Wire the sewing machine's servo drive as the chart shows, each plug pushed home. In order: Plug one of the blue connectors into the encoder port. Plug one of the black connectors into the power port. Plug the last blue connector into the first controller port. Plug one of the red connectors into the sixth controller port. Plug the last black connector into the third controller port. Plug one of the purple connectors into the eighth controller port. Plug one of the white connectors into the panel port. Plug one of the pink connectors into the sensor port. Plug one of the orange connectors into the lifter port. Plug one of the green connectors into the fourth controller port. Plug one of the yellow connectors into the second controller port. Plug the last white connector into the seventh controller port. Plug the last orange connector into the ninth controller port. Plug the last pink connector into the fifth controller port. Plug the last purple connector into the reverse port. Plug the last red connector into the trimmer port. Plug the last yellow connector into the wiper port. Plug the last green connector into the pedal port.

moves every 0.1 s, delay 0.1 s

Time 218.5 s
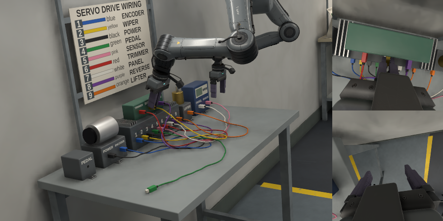C515 R553642819491600504555501584094e644566800 L473612684465591524557500582011e559553627

L501500499499500500506
hold
hold
hold
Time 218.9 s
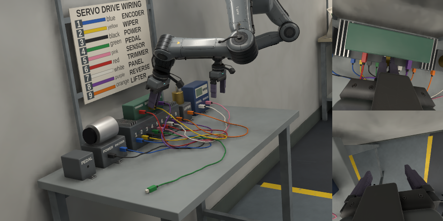C515 R553642819491600504555501584094e644566800 L473612684465591524557500582012e559553627

hold
L501499499
L506497495
L513493490
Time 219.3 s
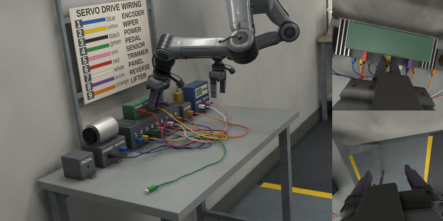C515 R553642819491600504555501584094e644566800 L473612684465591524557500582017e559553627

L521489483500498500500
L526486476500495500500
L523488465500492500500
L516493455500490500503
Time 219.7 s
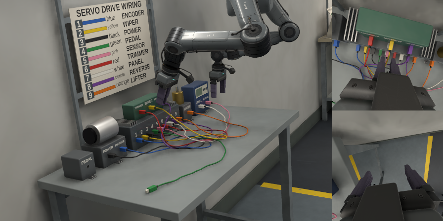C515 R553642819492600504555501584094e644566800 L483606675464591522553500585017e570548623

L504499449500489500500
L494505447500488500504
L489508447500486500500
L488509447500485500500
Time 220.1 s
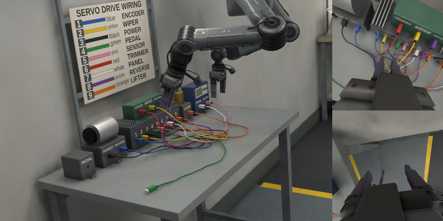C515 R553642819491600504555501584094e644566799 L486607652461591515536500593021e584544622

L487510447500485500500
L487510447500484500500
L487509448499484500500
L487509447499484500504
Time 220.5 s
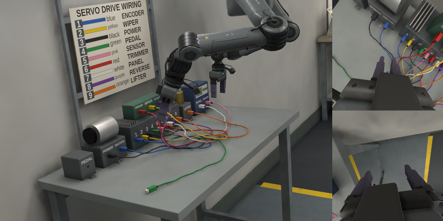C515 R553642819491600504555501584094e644566800 L481611628458591506513499599021e584544623

L487509447499483500500
L488509447500483500500
L488509447500484500500
L488508447499484500500
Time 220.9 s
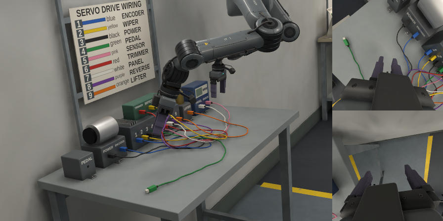C515 R553642819491600504555501584094e644566800 L477615604458591496488499599025e579545622

L487506447499484500500
L488501447499485500500
L490490449499485500500
L492478453499486500500
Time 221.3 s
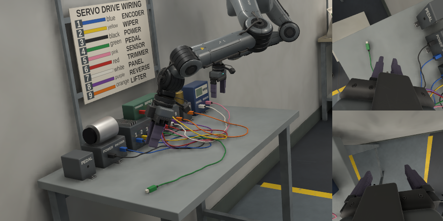C515 R553642819491600504555501584094e644566800 L473617580461591486465500594025e570543619

L494466462499487500500
L497458471499488500500
L498460478500491500500
L499467483500493500500
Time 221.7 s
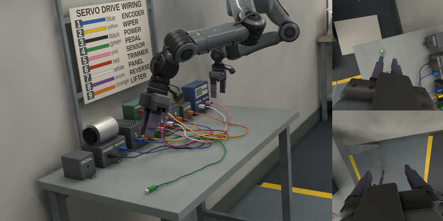C515 R553642819491600504555501584094e644566800 L472601564464591478447500585025e563537615

L499475488500495500500
L500484492
L500491495500499500500
L499495498
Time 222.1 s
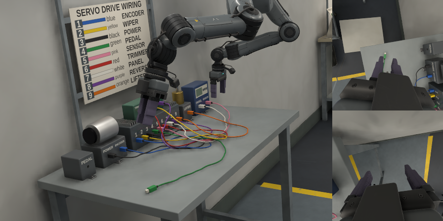C515 R553642819491600504555501584094e644566800 L472591559465591476443500582025e560532613

L500497499
L500499500
hold
hold
hold
